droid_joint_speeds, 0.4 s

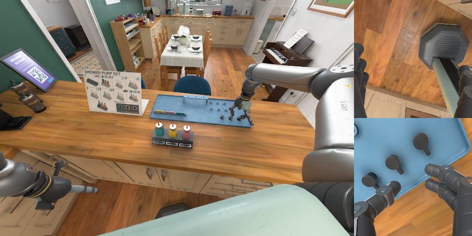R joints 104 52 -129 67 -69 16 -114, 566 -523 1011, -3 -5 -100, -78 -63 6, 34, tips 0 -27 145, 23 25 147, 0 25 146, -23 99 133. L joints 125 85 -134 143 -82 -6 -124, 299 360 1039, 0 0 -100, 0 -100 0, 126, tips 0 76 145, 23 -74 147, 0 -74 147, -23 -74 147. Torso joints 864. Base. Camera 131 -17 1589, 65 -14 -75, -22 -98 0

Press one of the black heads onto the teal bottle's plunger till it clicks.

[-0.16, -0.07, -0.08, -0.46, 0.14, 0.18, -1.39, 0.73, 0.000, 0.000, 0.000, 0.000, 0.000, 0.000, 0.000, 0.000, 0.000, 0.000, 0.000, 0.000, 0.00, 0.00, 0.00, 0.00, 0.00, -0.01, 0.00, 0.00, 0.000, 0.000, 0.000, 0.000, 0.000, 0.000, 0.000, 0.000, 0.000, 0.000, 0.000, 0.000, 0.002, 0.000, 0.000, 0.000]
